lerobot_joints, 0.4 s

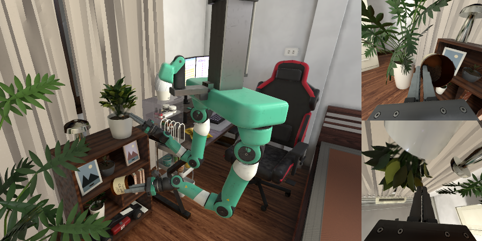R joints 47 -2 126 -83 18 64, 344 -457 944, 75 -35 56, 63 64 -44, 2. L joints -47 5 100 -52 -37 -115, 429 -94 701, 94 -31 -16, -27 -93 24, 5. Torso joints 15. Base. Camera 456 708 1368, -32 -87 -37, -94 35 1
{"right_j1.pos": 47.0, "right_j2.pos": -2.3, "right_j3.pos": 126.0, "right_j4.pos": -83.3, "right_j5.pos": 18.2, "right_j6.pos": 63.5, "right_grip.pos": 3, "left_j1.pos": -47.4, "left_j2.pos": 5.2, "left_j3.pos": 99.5, "left_j4.pos": -52.2, "left_j5.pos": -37.4, "left_j6.pos": -115.1, "left_grip.pos": 6, "t1.pos": 14.7, "forward.pos": 0.0, "left.pos": 0.0, "turn_left.pos": 0.0}

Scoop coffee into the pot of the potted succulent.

{"right_j1.pos": 56.2, "right_j2.pos": -3.9, "right_j3.pos": 133.4, "right_j4.pos": -95.1, "right_j5.pos": 37.0, "right_j6.pos": 68.9, "right_grip.pos": 0, "left_j1.pos": -47.1, "left_j2.pos": 5.5, "left_j3.pos": 101.2, "left_j4.pos": -47.8, "left_j5.pos": -39.6, "left_j6.pos": -119.4, "left_grip.pos": 4, "t1.pos": 14.8, "forward.pos": 0.0, "left.pos": 0.0, "turn_left.pos": 0.0}
